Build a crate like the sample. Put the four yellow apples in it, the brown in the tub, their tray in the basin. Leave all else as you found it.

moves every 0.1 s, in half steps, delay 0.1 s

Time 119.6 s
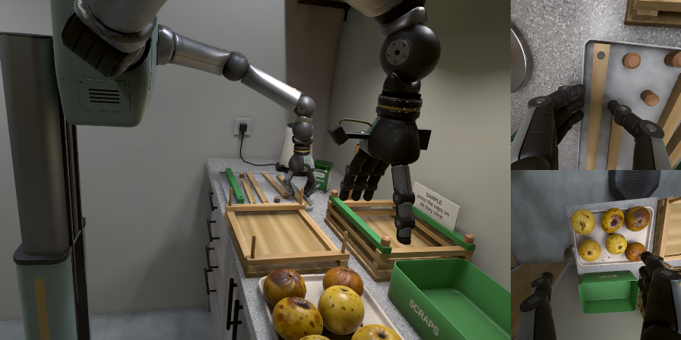C518 R550556382501600500483500598126t500425645i523574647m500574647r477574647e482462356 L552621569507600502403507478035t500527645i523475646m500475647r477475647e482516583

hold
hold
hold
L491498500499500507500
L488498500499500514500
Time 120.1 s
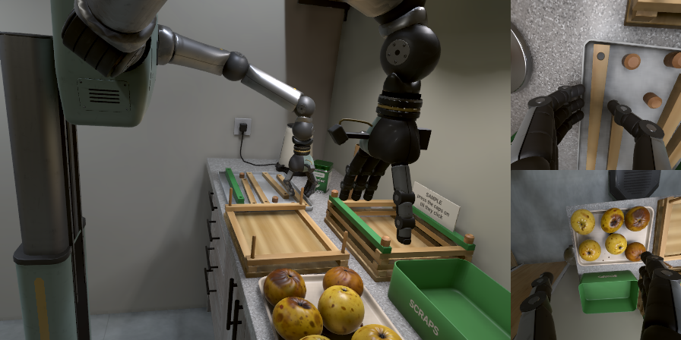C518 R550556382501600500483500598126t500425645i523574647m500574647r477574647e483462356 L552621569506600501403506478035t500527645i523475646m500475647r477475647e482516583

L487498498497500515500
L487498498498500513500
L490502499498500508500
L496506500
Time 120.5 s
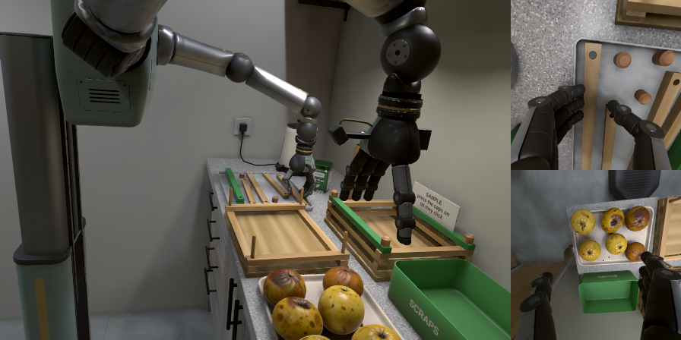C518 R550556382501600500483500598126t500425645i523574647m500574647r477574647e483462356 L549621569496600500403496478035t500527645i523475646m500475647r477475647e486516578

L497506502
L496504500
hold
hold
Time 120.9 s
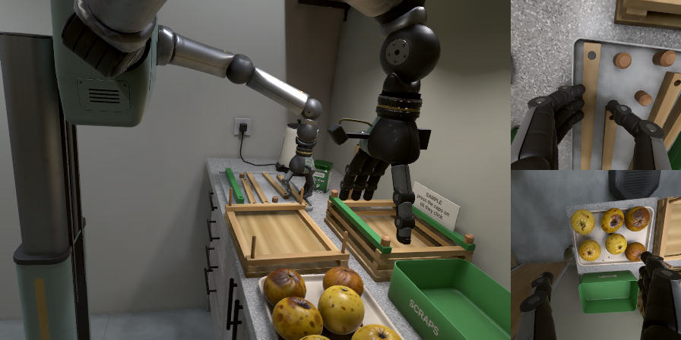C518 R550556382501600500483500598126t500425645i523574647m500574647r477574647e482462356 L549623569495600499403495478034t500527645i523475646m500475647r477475647e487517576

L497500502i500499500
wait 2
L494502501501502502500
L491502500
L487502501500504500500
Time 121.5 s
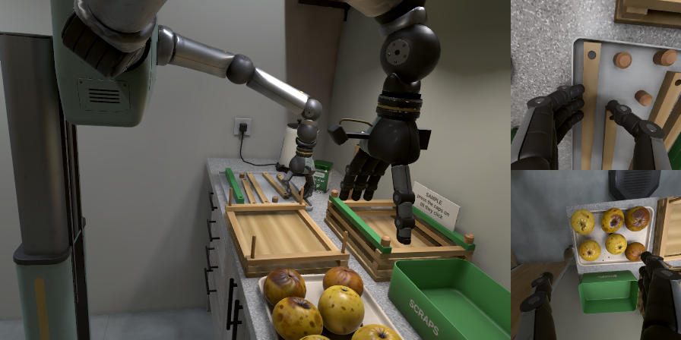C518 R550556382501600500483500598126t500425645i523574647m500574647r477574647e483462356 L549623569495600500403495478035t500527645i523475646m500475647r477475647e487517576

L481502499500506500500i500501500
L480502497500506500500r500501499
L481502499500506500500m500501499
L481500499500506500500i500502500m500502499
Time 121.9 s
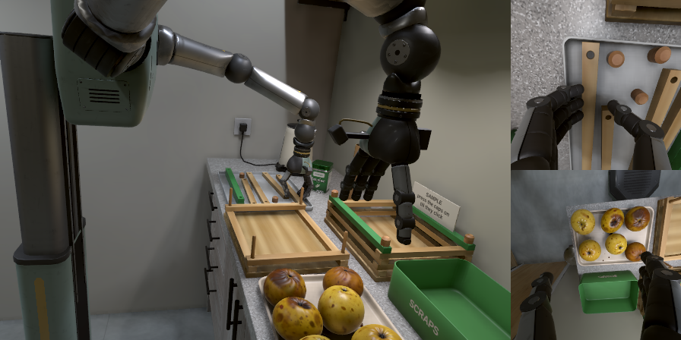C518 R550556382501600500483500598126t500425645i523574647m500574647r477574647e483462356 L547623568496600500402496482035t500527645i523474646m500474647r477474646e485517578

L483500498
L488500500499502503500r500501500
L494494501m500501500
L496486500500502500500r500500501
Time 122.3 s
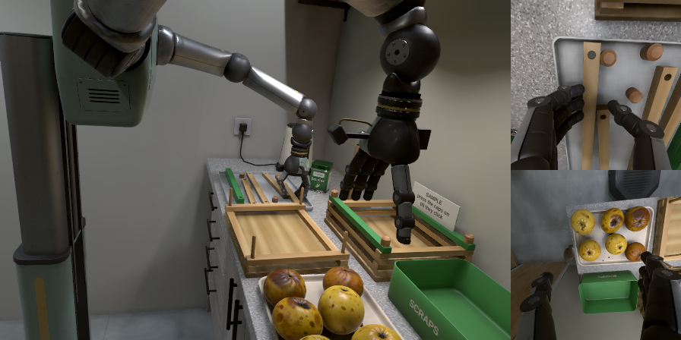C518 R550556382501600500483500598126t500425645i523574647m500574647r477574647e483462356 L545623568495600500401495485034t500527645i523475646m500475646r477475646e484517581

L498486501502500495500
L504490503501500490500m500500501
L506496503501500486500m500499501
L508498502501500486500i500499500
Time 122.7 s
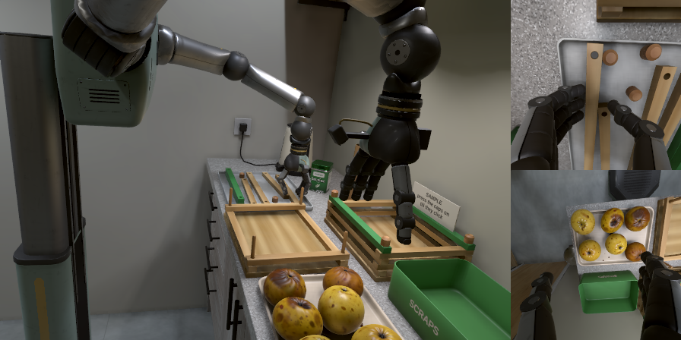C518 R550556382501600500483500598126t500425645i523574647m500574647r477574647e483462356 L546621568500600501401500485034t500527645i523476646m500475646r477475647e482515583

L504500500501500490500
L503500501501500493500
hold
L498498501
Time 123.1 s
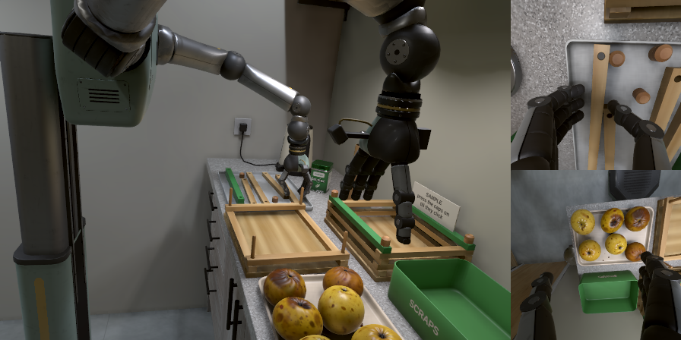C518 R550556382501600500483500598126t500425645i523574647m500574647r477574647e483462356 L547621568507600502401507485035t500527645i523475646m500475647r477475647e480515587

hold
hold
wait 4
L494510501500498500500t500497500i500503500m500504500r500504500
L492520502t500495500i500505500m500506500r500506500
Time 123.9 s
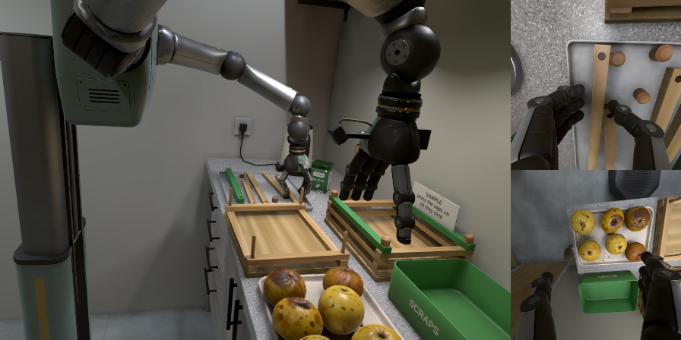C518 R550556382501600500483500598126t500425645i523574647m500574647r477574647e483462356 L547621568507600502401507485035t500527645i523475646m500475647r477475647e479515587

L494522501499498498500
L497518499t500495500i500505500m500506500r500506500e507506492
L496512500t500495500i500505500m500506500r500506500
Lt500495500m500506500r500506500
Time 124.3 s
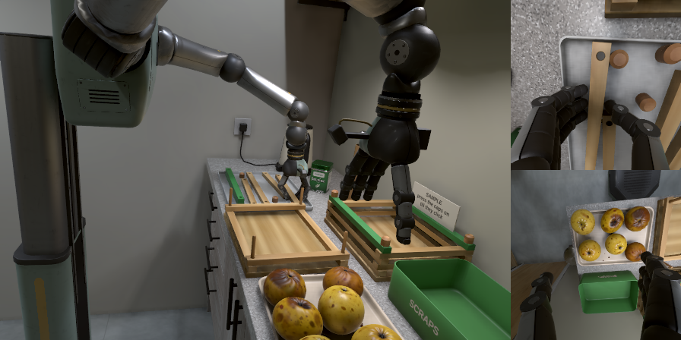C518 R550556382501600500483500598126t500425645i523574647m500574647r477574647e483462356 L547626568507600502402507484023t500522645i523480646m500481647r477481647e479517586

L498502501t500495500i500505500m500506500r500506500
Lt500499500i500505500m500501499r500501499
Lr500500499
Lt500498499i500500499m500503499r500503499
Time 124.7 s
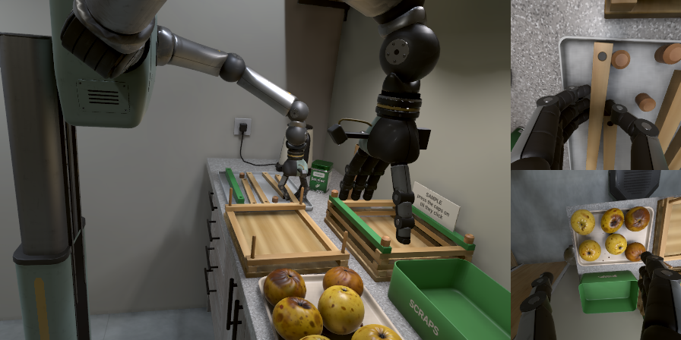C518 R550556382501600500483500598126t500425645i523574647m500574647r477574647e483462356 L547626568507600502402507484020t500522646i523485647m500484647r477484647e480517586

Lt500488496i500504498m500508498r500508498
L497500502t500478491i500509496m500513496r500513496
L496482500t500471486i500513495m500515494r500515494
L495456498t500473487
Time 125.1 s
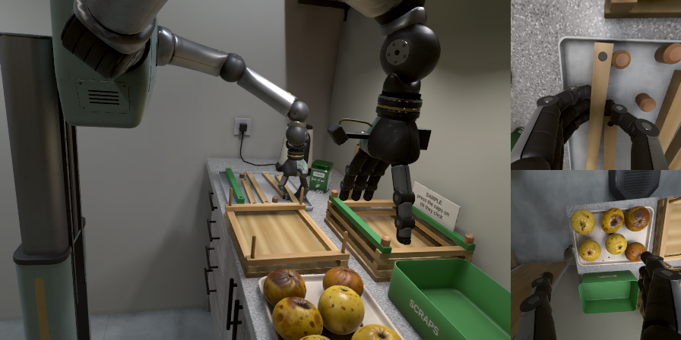C518 R550556382501600500483500598126t500425645i523574647m500574647r477574647e483462356 L547626568507600502402507484017t500520645i523486646m500486647r477486647e480517586

L494424494r500515494
L488404491
L478396485
L467406477501504502500e489452518
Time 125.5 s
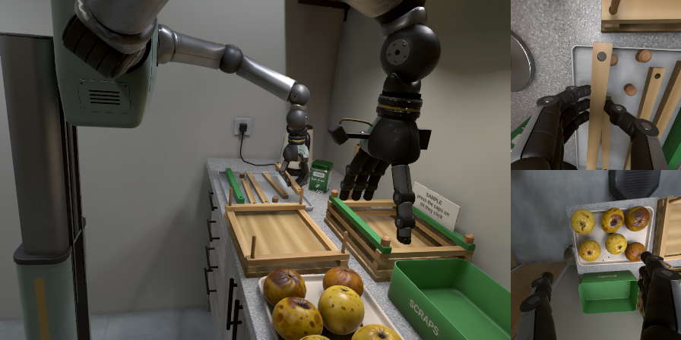C518 R550556382501600500483500598126t500425645i523574647m500574647r477574647e482462356 L545609566508600502402508484016t500520645i523486646m500486647r477486647e477510591

L467436477501518502500e491464512
L472466483500530500500e492478511
L476484486500536500500
L477488488500538500500
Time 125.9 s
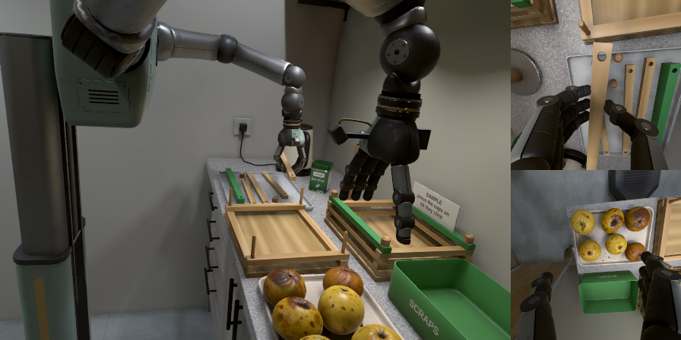C518 R550556382501600500483500598126t500425645i523574647m500574647r477574647e483462356 L539597562508600501400508499016t500520645i523486646m500486647r477486647e473502595

L476492486500538500500
L473492485500538500500
L473494485500538500500
L473496485500538500500
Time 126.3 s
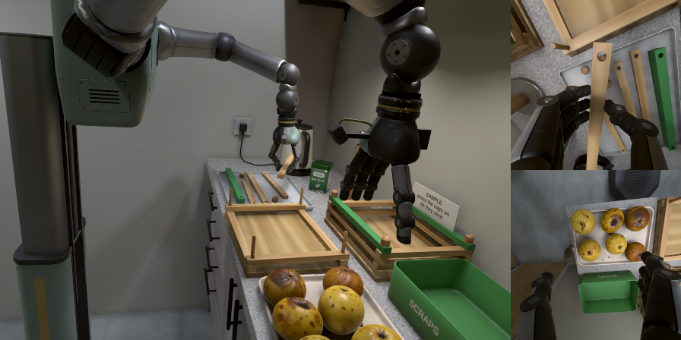C518 R550556382501600500483500598126t500425645i523574647m500574647r477574647e483462356 L534595559508600499404508528016t500520645i523486646m500486647r477486647e471500598

L473498485501538502500
L473498485501538502500e499490503
L473498485500538500500e496490505
L474498487499538498500e495494503
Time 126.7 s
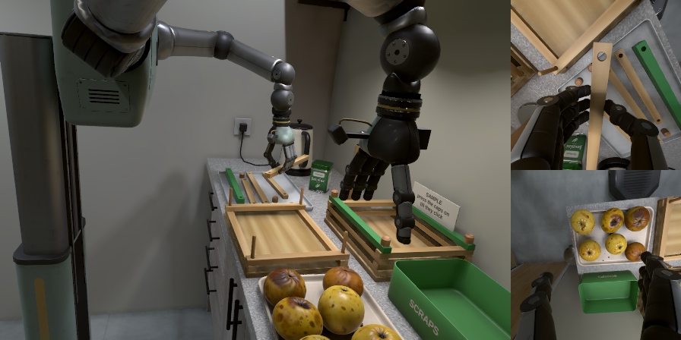C518 R550556382501600500483500598126t500425645i523574647m500574647r477574647e483462356 L529595555507600497416507554016t500520645i523486646m500486647r477486647e469499599

L473498485500538500500
L473496485500538500500
L473498485500538500500
L474498487500536500500
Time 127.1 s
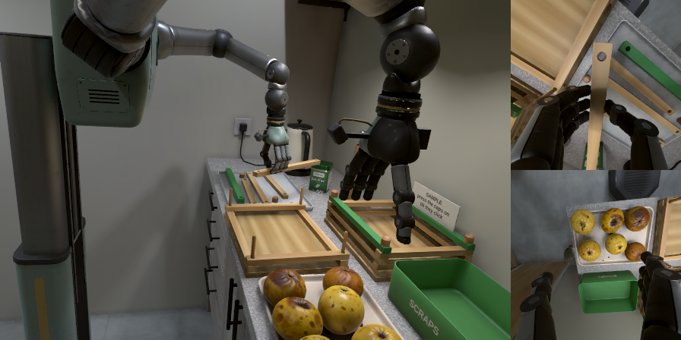C518 R550556382501600500483500598126t500425645i523574647m500574647r477574647e483462356 L524595552506600495435507576016t500520645i523486646m500486647r477486647e468498600

L473500485500538500500
L473500485499538498500
L473498485499536498500
L473498485500538500500r500516493
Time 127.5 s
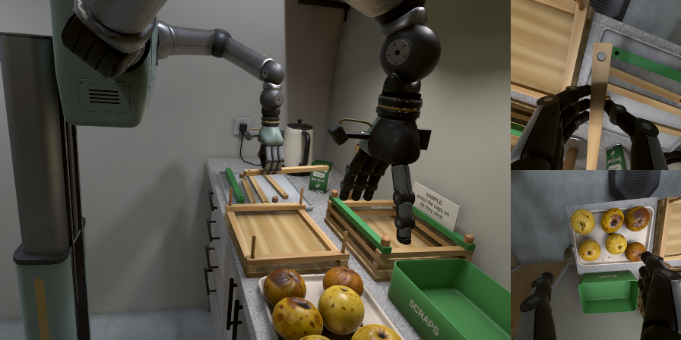C518 R550556382501600500483500599126t500425645i523574647m500574647r477574647e483462356 L519595548504600493459508591016t500520645i523486646m500486647r477486647e466498601

L473498485500538500500e504492495
L473498485500538500500e504492495
L475498484502538499500e505494497
L473498485500538500500e503496498
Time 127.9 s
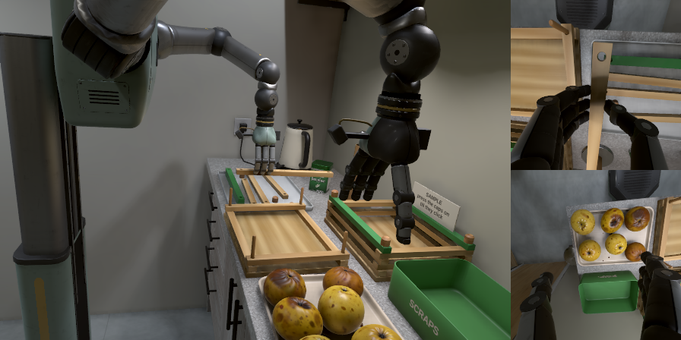C518 R550556382501600500483500598126t500425645i523574647m500574647r477574647e483462356 L513595545502600493487507599016t500520645i523486646m500486647r477486647e466496601

L473498485499538498500e503496496
L474498487499538498500
L473498485500538500500
L475500484500536500500
